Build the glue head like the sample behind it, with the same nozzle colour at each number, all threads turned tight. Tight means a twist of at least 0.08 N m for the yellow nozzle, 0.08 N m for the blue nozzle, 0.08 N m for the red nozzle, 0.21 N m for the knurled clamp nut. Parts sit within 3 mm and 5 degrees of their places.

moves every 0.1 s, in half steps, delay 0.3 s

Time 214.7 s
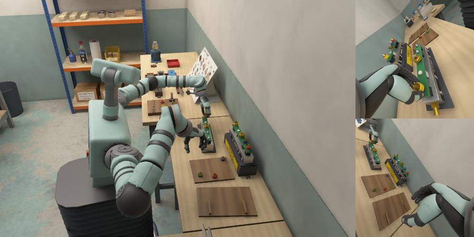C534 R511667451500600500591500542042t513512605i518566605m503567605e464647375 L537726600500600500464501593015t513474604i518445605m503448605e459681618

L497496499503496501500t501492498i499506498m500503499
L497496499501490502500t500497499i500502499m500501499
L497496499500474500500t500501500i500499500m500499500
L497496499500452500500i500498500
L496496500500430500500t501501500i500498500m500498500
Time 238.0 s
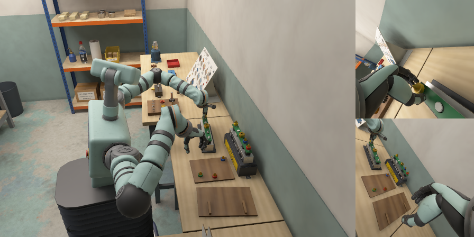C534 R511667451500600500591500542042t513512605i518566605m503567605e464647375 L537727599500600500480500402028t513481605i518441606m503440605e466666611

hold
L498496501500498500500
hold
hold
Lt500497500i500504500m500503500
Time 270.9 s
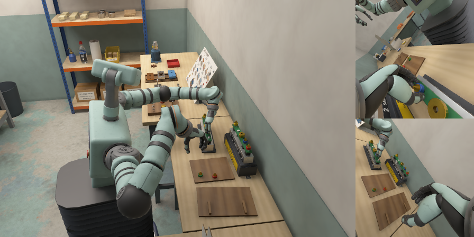C534 R511667451500600500591500542042t513512605i518566605m503567605e464648375 L538726561500600501515499599022t512479604i518443605m503445604e476688600

L498498501497406499500m500498501
L498498501500406500500
L497498499500406500500
L497496499499406498500m500499500
L497496499499404498500
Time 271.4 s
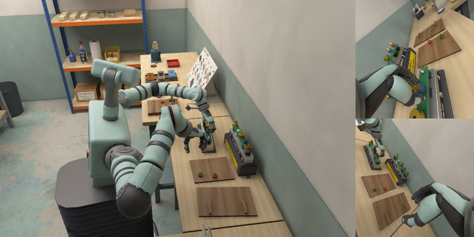C534 R511667451500600500591500542042t513512605i518566605m503567605e464648375 L538726561500600501431499573027t513481604i518441605m503441605e461688615

L498496501500404500500
L500496500500406500500
L500496500499412498500
L498496501502424499500
L498496501503442501500
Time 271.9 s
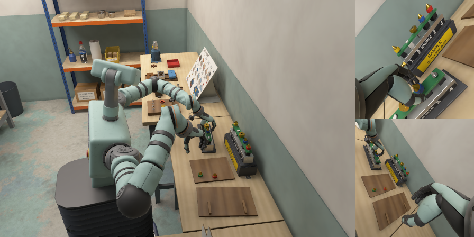C534 R511667451500600500591500542042t513512605i518566605m503567605e464648375 L537726561499600500400499492028t513481604i518441605m503440605e462681615

L498496501500458500500
L497498499500472500500
L496498502500484500500
hold
hold
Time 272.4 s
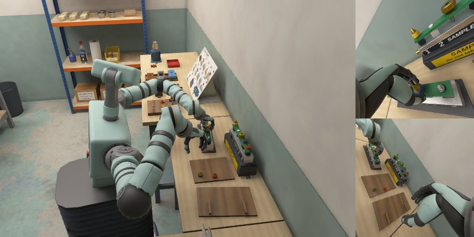C534 R511667451500600500591500542042t513512605i518566605m503567605e464648375 L538726561501600500421500439028t513481604i518441605m503440605e472676607

hold
Lt500495500i500504500m500504500
hold
L497498499500502500500i500504500m500504500
Lt499496500i500505500m500504500
L498496501500504500500t499500500i499500500m500499500
L498496501500506500500t500497499i499502499m501500500
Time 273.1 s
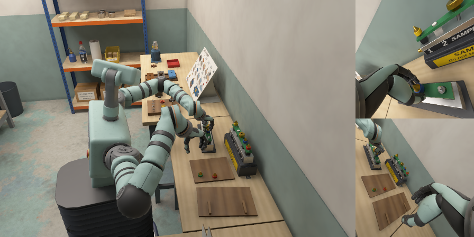C534 R511667451500600500591500542042t513512605i518566605m503567605e464648375 L537726561500600500424500436022t513478604i518443605m503443605e473676605

L496498502500512500500t501496499i499503499
L496498502500524500500i500503499
L498496501500556500500t500495499i500504499m500501500
L498498501500586500500
L497498504500600500500t499494498i500504499m500502499
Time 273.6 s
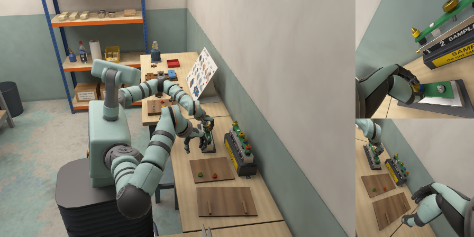C534 R511667450500600500591500542042t513512605i518566605m503567605e464648375 L538726561500600500420500440019t513476604i517445605m504445605e472676606

L497498504497604499500t499493498i500505499
L499498503497606499500t499492498i500506499
L499496503499604498500t499491498m500502500
L499496503499602498500t499490497i500507498m500503499
L501496502497602499500
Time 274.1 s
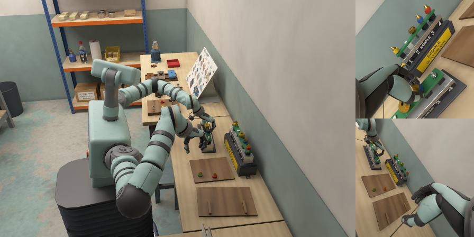C534 R511667451500600500591500542042t513512605i518566605m503567605e464648375 L537727561499600500401499513017t514475604i518446605m504445604e461682616

L501498502498604501500t499489497i499508498m500504499
L500496500500604500500
L500496500500604500500
L499496498498604501500
L499496498498604501500
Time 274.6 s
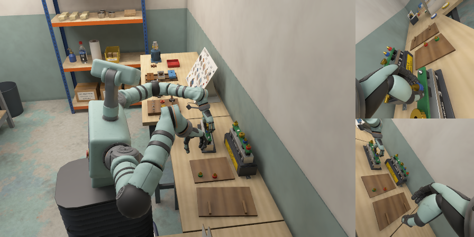C534 R511667451500600500591500542042t513512605i518566605m503567605e464648375 L537727561500600500455499589016t514474604i518446605m504446604e463688613

L499496498500598500500
L498496496502562499500
L498496496502522499500
hold
hold
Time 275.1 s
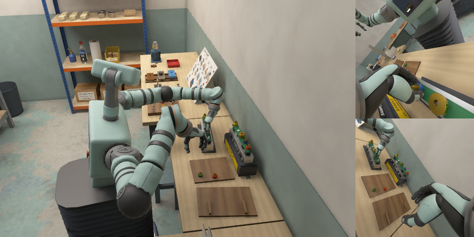C534 R511667451500600500591500542042t513512605i518566605m503567605e464648375 L538727562500600499548501588015t514474604i518446605m504446605e480686593

L498496496500498500500t498492497i500506498m500502499
L498496496500490500500t499497500i500502500m500501500
L497496499500472500500t500501500i500499500m500499500
L497496499500452500500t500501500i500498500m500498500
L497498499500430500500t500501500i500498500m500498500
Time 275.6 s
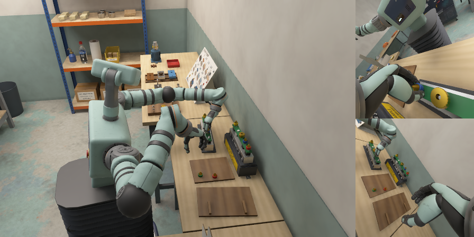C534 R511667451500600500591500542042t513512605i518566605m503567605e464648375 L538727561500600499556500583016t514474604i518446605m504446605e482685591

L498498501500414500500t500502500i500497500m500497500
L496496502500406500500t500504500i500495500m500496500
L496496500500404500500i500496500e442498560
L496496500497404499500
L498496501497404499500t499501500m500499500
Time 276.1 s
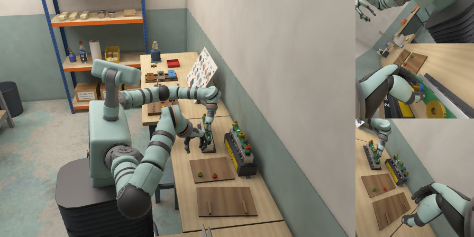C534 R511667451500600500591500542042t513512605i518566605m503567605e464648375 L538727561500600501506499600021t514477605i518444606m504444605e473689604

L498498501500406500500
L497498499500406500500
L497498499499406498500
L497498499499406498500
L498496501499404498500
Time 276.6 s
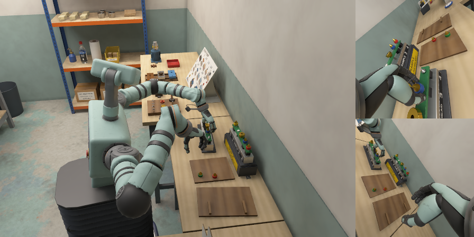C534 R511667451500600500591500542042t513512605i518566605m503567605e464648375 L538726561499600501425499566028t513481605i518440606m504441605e460684617

L498494501500404500500
L500496500500412500500
L499496498502424499500
L497496499502442499500
L498496501502458499500
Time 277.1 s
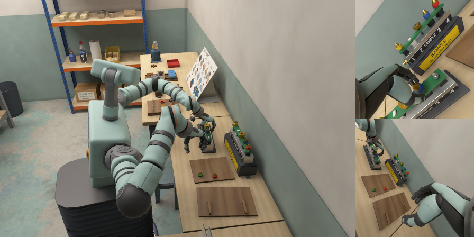C534 R511667451500600500591500542042t513512605i518566605m503567605e464648375 L537727561500600500402500483028t513481605i518440606m504440605e464678614

L498496501501474502500
L498498501501486502500
L498496501500494500500
hold
L496498502
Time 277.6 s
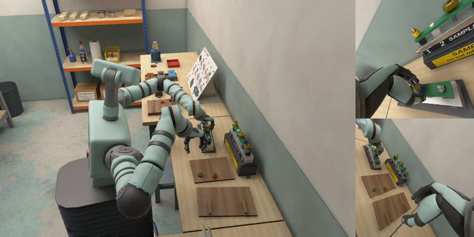C534 R511667451500600500591500542042t513512605i518566605m503567605e464648375 L538726561500600500422500438028t513481605i518440606m504440605e472674605

hold
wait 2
Lt500494500i500506500m500504501
hold
L498496501500502500500t500494500i500506500m500505500
Lt500498499m500502499
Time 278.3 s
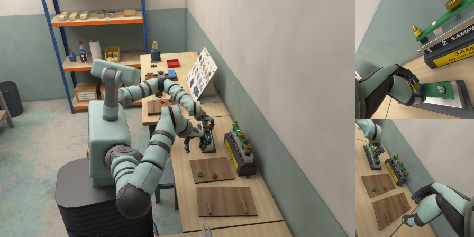C534 R511667451500600500591500542042t513512605i518566605m503567605e464648375 L537727561500600500423500436028t513481605i518440606m504441605e473674605

L498498501500502500500t500494498i499505498m500502498
L498498501500504500500t501489497i499508498m500503499
L497496499500512500500t501488496i499508497m500503499
L496496502500526500500t501488497
L498496501499556498500i500509497m500502499
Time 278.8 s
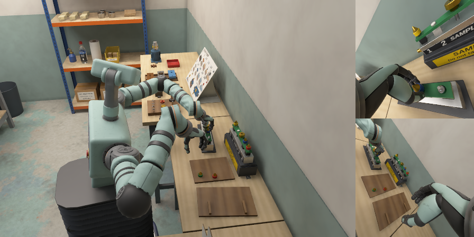C534 R511667451500600500591500542042t513512605i518566605m503567605e464648375 L538727561500600500422500437017t513476604i518446605m504446604e473674605

L498496501498586501500
L496498502498602501500
L496498502499604498500
L498496501499604498500
L498496501499604498500
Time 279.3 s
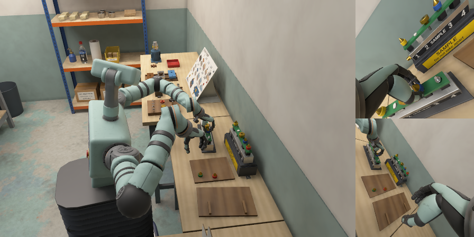C534 R511667451500600500591500542042t513512605i518566605m503567605e464648375 L537727561499600500401499483015t512474604i518446605m504447604e466678612

L498496501497602499500
L500496500498602501500
L499496498500604500500
L497496499499606498500
L497496499499606498500
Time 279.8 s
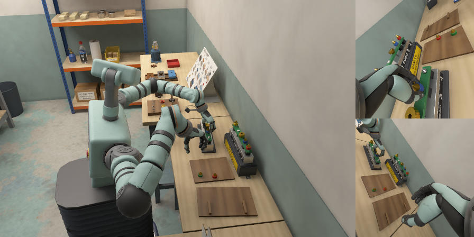C534 R511667451500600500591500542042t513512605i518566605m503567605e464648375 L538727561499600500431499572015t512474604i518445605m504447604e459684617

L496496497500604500500
L496496497500602500500
L496496497502596499500
L497496499502560499500
L497496499502520499500
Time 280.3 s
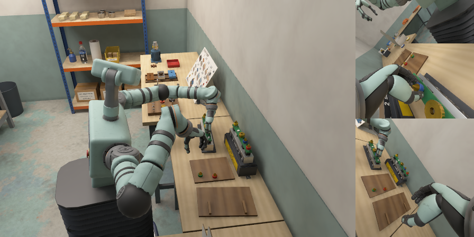C534 R511667451500600500591500542042t513512605i518566605m503567605e464648375 L538727561500600499523501597015t512474604i518446605m504447604e474687603

hold
L496496500
hold
Lt501492498i499507499
L496496500502498499500t500497499i500502499m500501500
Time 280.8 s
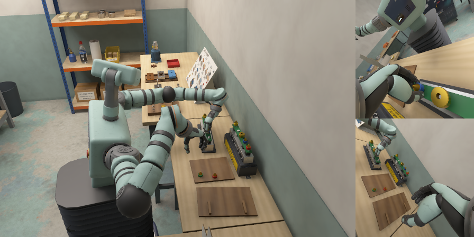C534 R511667451500600500591500542042t513512605i518566605m503567605e464648375 L538727561500600499556501583015t513474604i518446605m504448604e482684590

L496496500500492500500t500501500i500499500m500499500
L496496500500472500500t500501500m500498500
L496496502500452500500t500501500i500498500m500497500
L496498502500430500500t500501500i500497500m500497500
L496498502500412500500t501503500i500496500m500496500
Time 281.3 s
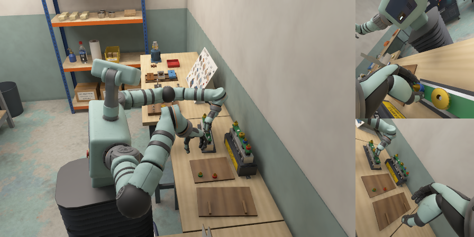C534 R511667451500600500591500542042t513512605i518566605m503567605e464648375 L538727561500600500551500586018t512477605i518445605m504447604e482685591

L496498502500406500500t501503500m500498500e440506570
L496496502499406498500t501503500
L496496502499404498500m500498501
L496498502497404499500t500501500
L498498501497406499500m500498501
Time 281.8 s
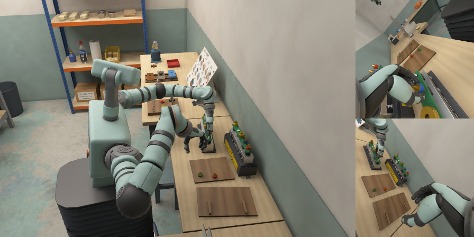C534 R511667451500600500591500542042t513512605i518566605m503567605e464648375 L538727561499600501479499598025t513480605i518441605m504443604e469688608

L497496499499406498500
L497496499500404500500
L497496499500404500500m500499500
L499496498499404498500
L500496500499406498500
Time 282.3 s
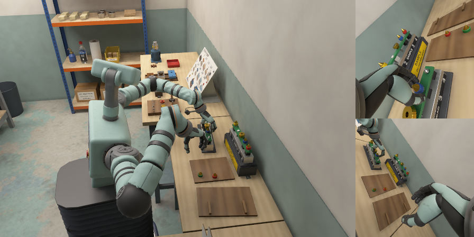C534 R511667451500600500591500542042t513512605i518566605m503567605e464648375 L537727561500600501410499544028t513481605i518441605m504441605e459681618

L499496503500414500500
L498496501502424499500
L498496501503440501500
L498496501501458502500
L498498501500474500500
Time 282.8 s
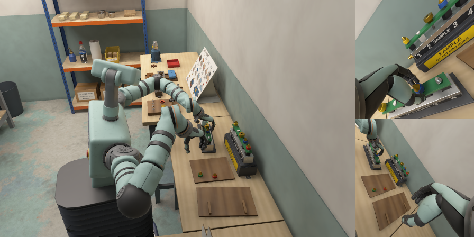C534 R511667451500600500591500542042t513512605i518566605m503567605e464648375 L537727561500600499408500461028t513481605i518441605m504440605e467676611

L498498501500486500500
L497496499500494500500
hold
hold
Lt500496500i499503500m500503500
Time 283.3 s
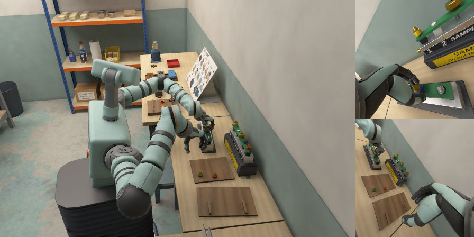C534 R511667451500600500591500542042t513512605i518566605m503567605e464648375 L538727561500600500423500436028t513481605i518441605m504440605e473673605

L496498502500502500500t500494500i499505500m500505500
Li500505500
L498498501500502500500t500495500i500505500m500505500
Lt500498499i500502499m500500499
L498496501500504500500t500494498i500504498m500500499
L498496501500512500500t500495499i500503499
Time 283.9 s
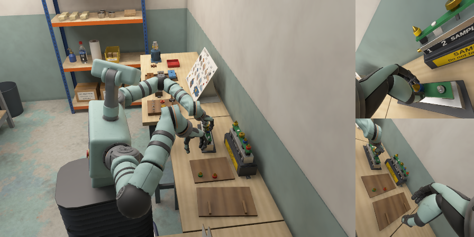C534 R511667451500600500591500542042t513512605i518566605m503567605e464648375 L537727561500600500423500436020t513477605i518444606m504444605e473673605

L496496502500526500500t500494499i500504499m500501500
L496498502500556500500
L497498504500586500500i499505499
L497498504500602500500t500493498m500502500
L497498504499604498500t500492498i499506499
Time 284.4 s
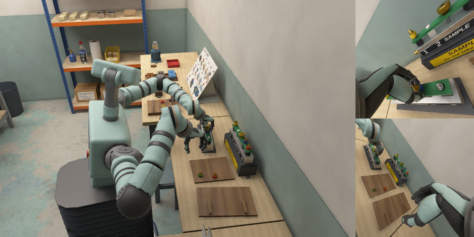C534 R511667450500600500591500542042t513512605i518566605m503567605e464648375 L538727561500600500414500450017t513475605i518445605m504445604e471674607

L499498503497604499500t500491497i500507498
L499498503498604501500t500490497i500508498m500503499
L499498503497604499500
L501498502497602499500
L501498502499602498500
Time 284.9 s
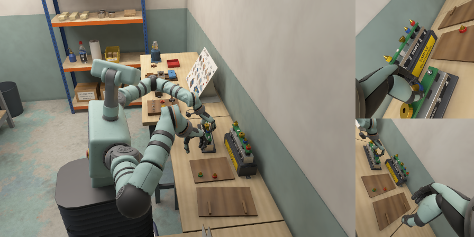C534 R511667451500600500591500542042t513512605i518566605m503567605e464648375 L537727561499600501409499541016t514474604i518446605m504446605e460680617

L500498500500604500500
L500496500498606501500
L499496498498604501500
L499498498500604500500
L497496499500598500500
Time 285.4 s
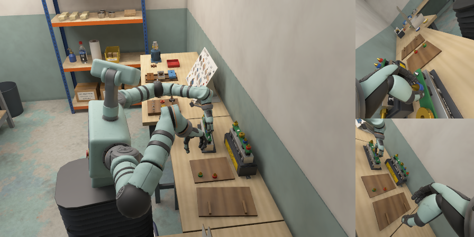C534 R511667451500600500591500542042t513512605i518566605m503567605e464648375 L537727561500600501483499599016t514474604i518446605m503446605e466686611

L496496497502560499500
L498496496502522499500
L497496499
Lt498490497
Lt498492498i500506498
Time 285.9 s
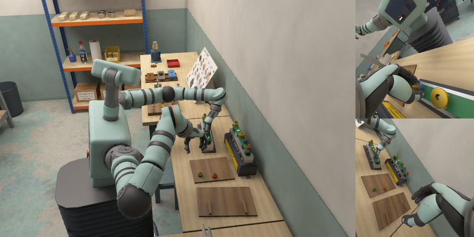C534 R511667451500600500591500542042t513512605i518566605m503567605e464648375 L538727561500600500555500583016t514474604i518446605m503446605e481684591

L497496499500496500500t500497500i500502500m500501500
L497496499500490500500t500501500i500499500m500499500
L497498499500474500500t500501500i500498500m500498500
L497498499500452500500t500502500i500498500m500498500e474524539
L496496500500430500500t500502500i500497500m500497500
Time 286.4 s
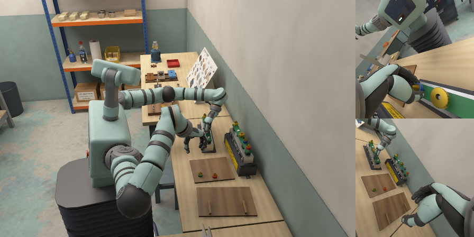C534 R511667451500600500591500542042t513512605i518566605m503567605e464648375 L538727561500600500554500584017t514475605i518446606m503446605e482684591

L496496502500412500500t500503500i500496500m500496500
L497498504500406500500m500497500
L496498502499406498500t500502500
L496498500497406499500t499502500
L496498502497404499500
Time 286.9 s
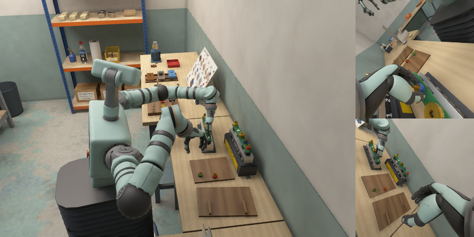C534 R511667451500600500591500542042t513512605i518566605m503567605e464648375 L538727561500600501497499600025t514479605i518441606m503442605e473689604

L498496501500404500500
L497496499500406500500m500499501
L497498499499406498500
L497498499499404498500m500499500
L498496501500404500500
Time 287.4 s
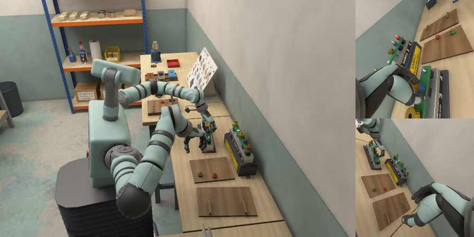C534 R511667451500600500591500542042t513512605i518566605m503567605e464648375 L538727561499600501419499559028t513481605i518440606m503441605e460686617

L500496500500406500500
L500496500499414498500
L500496500502424499500
L498496501502440499500
L498496501500456500500
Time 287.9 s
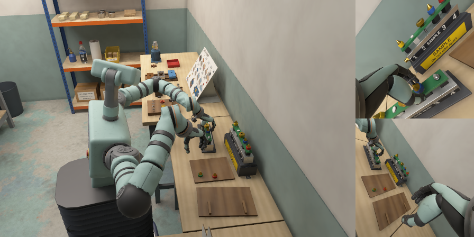C534 R511667451500600500591500542042t513512605i518566605m503567605e464648375 L537727561500600500403500475029t513481605i518440606m503440605e464680614

L497496499501474502500
L496496502501486502500
L496496502500494500500
L498498501
hold
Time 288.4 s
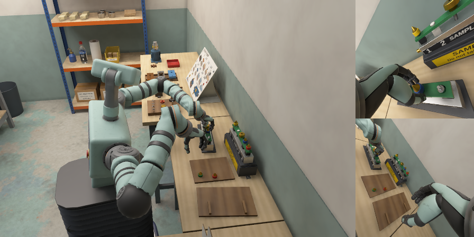C534 R511667451500600500591500542042t513512605i518566605m503567605e464648375 L538727561500600500422500437029t513481605i518440606m503440605e472676605

hold
Lt499496500i499504500m500502500
Lt500494500i499506500m500505500
L496498502500502500500t500494500i500506500
Lt500495500i500505500m500505500
L498496501500502500500t500499499i500502499m500499500
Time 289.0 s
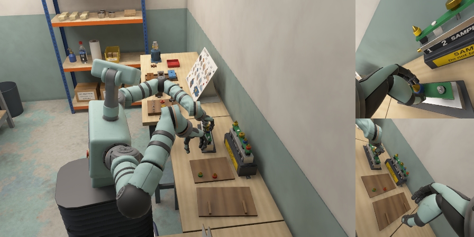C534 R511667451500600500591500542042t513512605i518566605m503567605e464648375 L538727561500600500424500436026t513480605i518442606m503441605e473676605

L498496501500506500500t500494498i500505498m500500499
L498498501500512500500t501490497i500507498m500501499
L498496501500524500500t501487497i500508498m500503499
L496496500500556500500
L498498501497588499500i499509498m500502500
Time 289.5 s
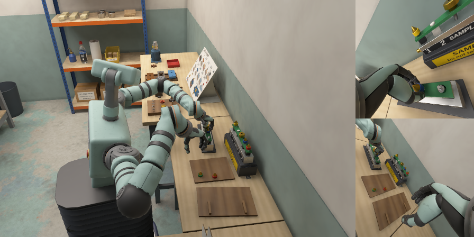C534 R511667451500600500591500542042t513512605i518566605m503567605e464648375 L538727561500600500421500439018t513476604i518446605m503444605e472676605

L498498501497602499500i499510497
L498498501499604498500
L498498501500604500500
L498496501500602500500
L498498501497602499500
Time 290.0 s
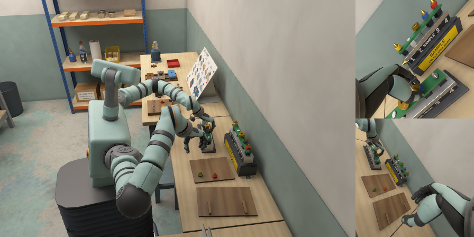C534 R511667451500600500591500542042t513512605i518566605m503567605e464648375 L537727561499600500400499503015t512474604i518446606m503447604e463681614

L498498501497604499500
L499496498500604500500
L499496498500604500500
L497496499500604500500
L496496497500604500500
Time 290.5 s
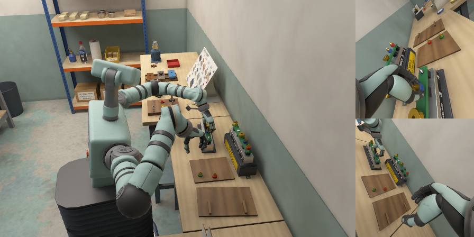C534 R511667451500600500591500542042t513512605i518566605m503567605e464648375 L538727561500600500447500585015t513474605i518445606m503447604e461687615

L496496497500604500500
L497496499499596498500
L499496498502560499500t495490496m500502499
hold
Lt491491496
